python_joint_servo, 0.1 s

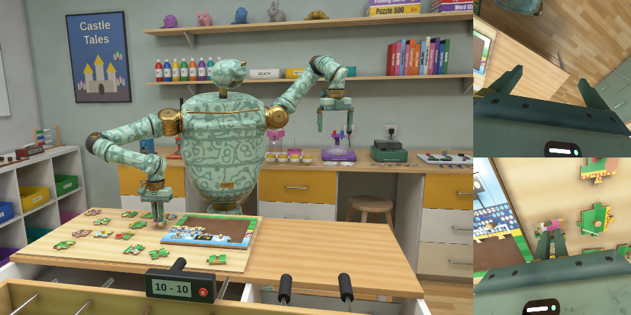R joints 72 70 -84 129 -141 94 50, 372 -294 45, 0 1 -100, -31 -95 -1, 10. L joints 25 138 -9 117 163 -92 39, 354 415 359, 0 0 -100, 0 100 0, 110. Torso joints 245. Base. Camera 1690 -174 555, -97 14 -21, 15 99 -2
right.servo_j([1.258, 1.230, -1.474, 2.258, -2.453, 1.641, 0.880])
right.gripper.move(0.010)
left.servo_j([0.437, 2.416, -0.165, 2.048, 2.851, -1.598, 0.677])
left.gripper.move(0.110)
torso.move(0.245)
base.move(0.000, 0.000, 0.000)

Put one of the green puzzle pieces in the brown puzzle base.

right.servo_j([1.319, 1.214, -1.471, 2.284, -2.430, 1.703, 0.743])
right.gripper.move(0.000)
left.servo_j([0.436, 2.416, -0.165, 2.048, 2.850, -1.597, 0.677])
